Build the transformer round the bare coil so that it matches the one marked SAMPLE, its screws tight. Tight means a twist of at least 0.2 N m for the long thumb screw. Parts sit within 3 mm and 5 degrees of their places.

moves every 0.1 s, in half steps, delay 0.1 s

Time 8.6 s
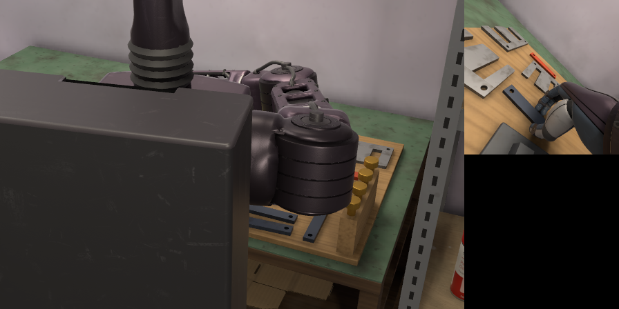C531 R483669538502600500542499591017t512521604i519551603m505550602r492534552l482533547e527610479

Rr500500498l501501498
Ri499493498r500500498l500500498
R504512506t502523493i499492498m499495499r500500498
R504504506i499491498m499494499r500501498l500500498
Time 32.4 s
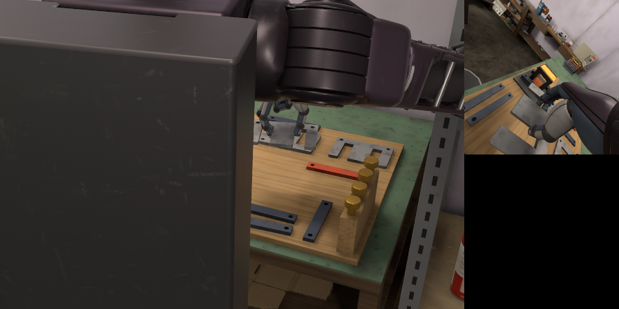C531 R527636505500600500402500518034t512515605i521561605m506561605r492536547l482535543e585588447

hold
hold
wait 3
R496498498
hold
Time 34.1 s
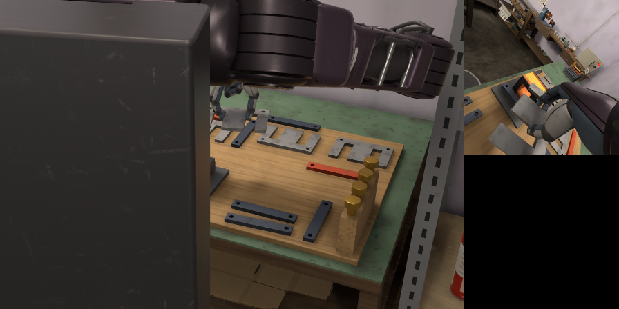C531 R500636517500600500400500509034t513515605i521561605m506561605r492536547l482535543e564588466

B513537531
B508523520
B504511510
B506511510
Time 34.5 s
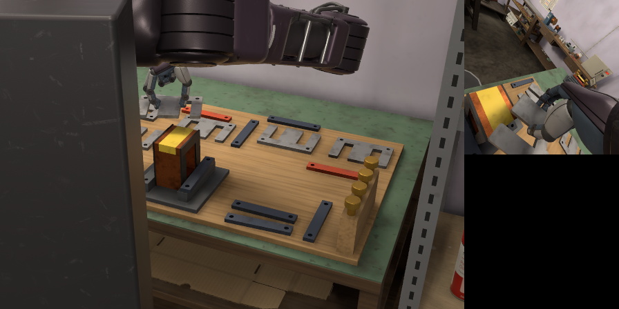C531 R472636527501600500400501499034t513515605i521561605m506561605r492536547l482535543e541588482

B513521519
B520535531
B525544540
B526548543
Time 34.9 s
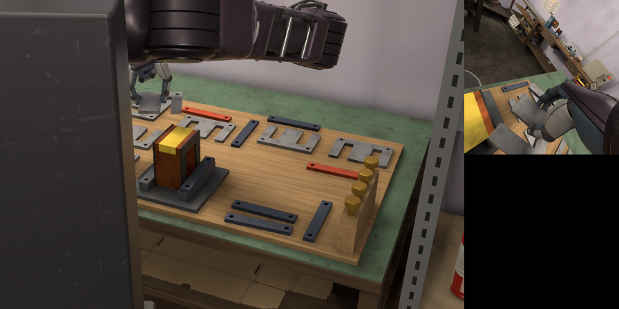C531 R455636533500600500400500492034t514515605i521561605m506561605r492536547l482535543e521588497

B525545541
B521538534
B514526523
B506512511
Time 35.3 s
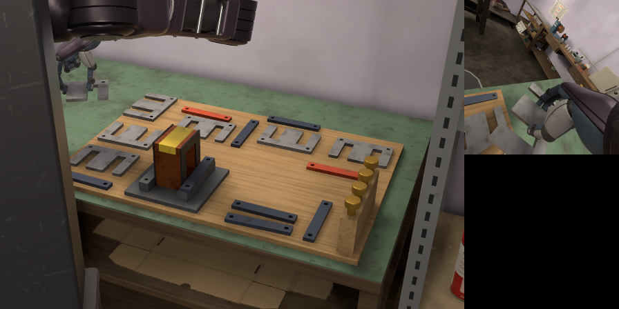C531 R421636543500600500402500481034t514515605i521561605m506561605r492536547l482535543e496588511

hold
hold
hold
hold
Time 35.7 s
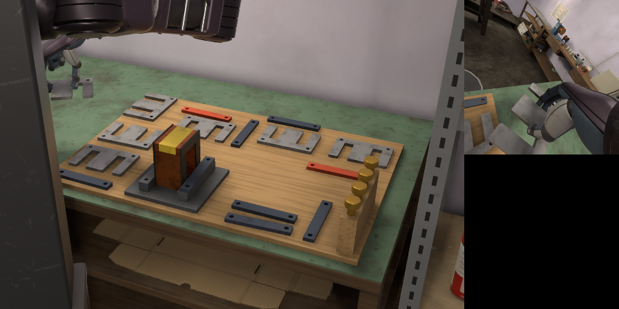C531 R420636543500600500402500480034t514515605i521561605m506561605r492536547l482535543e495588512

hold
hold
hold
hold
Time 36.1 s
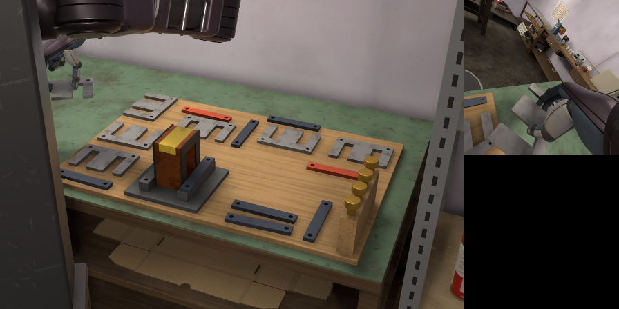C531 R419636543500600500402500480034t514515605i521561605m506561605r492536547l482535543e495588512

hold
hold
R507502490500492500500
R519508483500482500500
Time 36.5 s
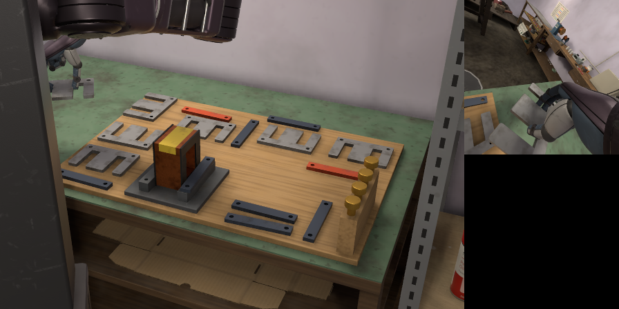C531 R419636543500600500402500479034t514515605i521561605m506561605r492536547l482535543e495588512

R538520472500470500500
R554530461500458500500
R567538450500446498500
R575544444500438498500e527494484
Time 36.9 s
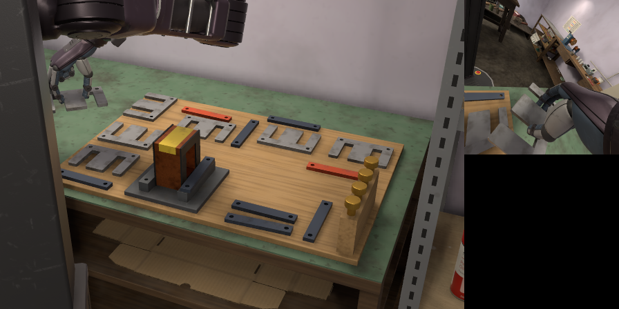C531 R428642537500600501410500455034t514515605i521561605m506561605r492536547l482535543e500590508

R579546442498434500500e527476492
R581546443498434500500e522468497
R579544446498440498500e520470497
R571540452500450498500e516470499
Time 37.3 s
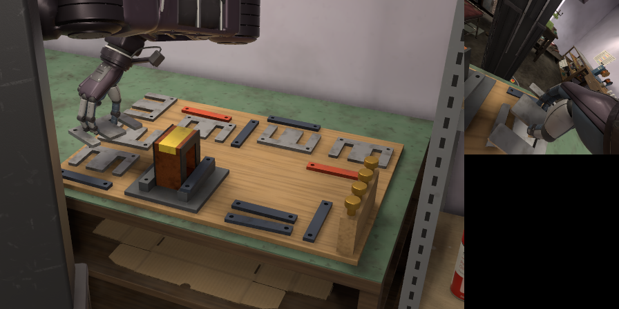C531 R443651526499600500437500423034t514515605i521561605m506561605r492536547l482535543e504587506

R558532459500464498500e514476497
R546524471500476498500e512484495
R529514480e510490495
R517506491500496500500
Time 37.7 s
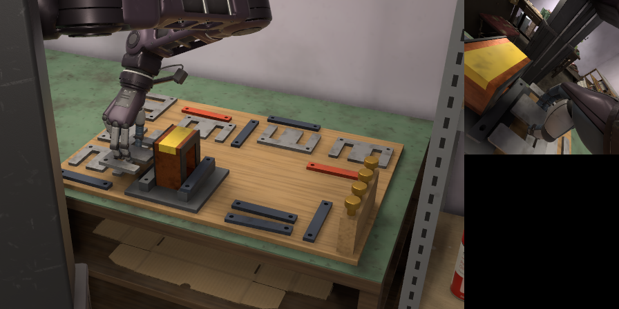C531 R456659518500600500461500408034t514515605i521561605m506561605r492536547l482535543e507582506

R506500496t503538485m499481492
hold
hold
hold
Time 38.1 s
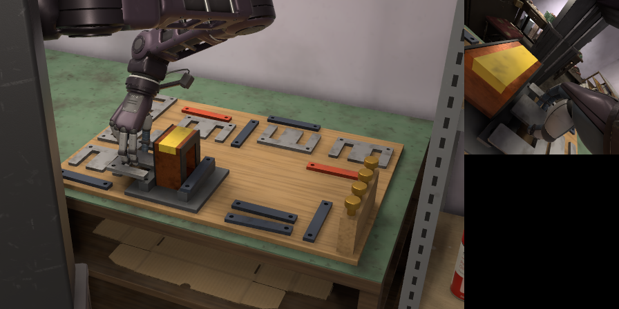C531 R459660517500600500463500407034t513515605i521561605m506561605r492536547l482535543e508582505

hold
R502498496
R508500492
R519500489500498498500
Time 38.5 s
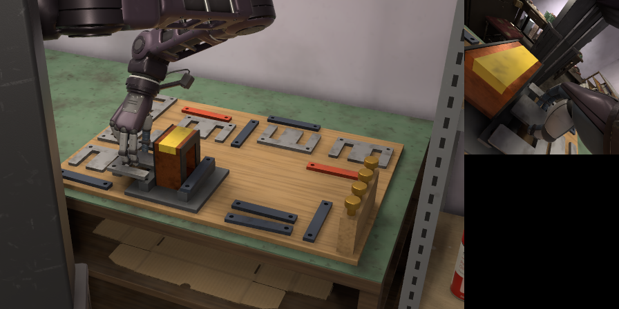C531 R460661517500600500462500407034t513515605i521561605m506561605r492536547l482535543e509582504

R527498486
R531496486
R527496486
R519496489
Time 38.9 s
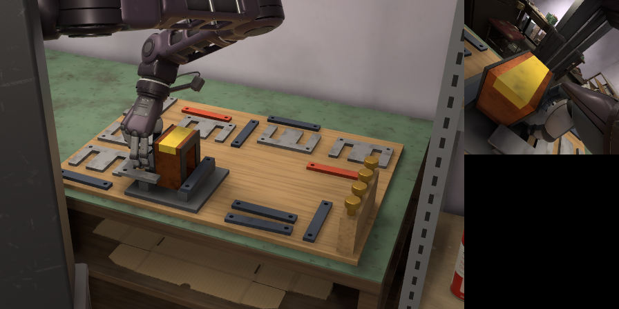C531 R465661514501600500463500407034t513515605i521561605m506561605r492536547l482535543e511581502

R510496493
R504500496
R500502498
hold
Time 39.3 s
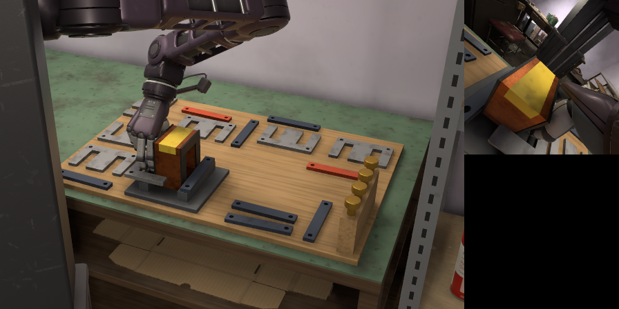C531 R468661513501600500463500407034t513515605i521561605m506561605r492536547l482535543e513581500

hold
R498500500t503530491i498485497m498485495
Rt501511498i499495499m499495498
Rt500499500i500501500m500501500
Rt500497500i500503500m501503500
Rt500495500i500505500m501505500
Rt500493500i500508500m500508500r500498502l500500502
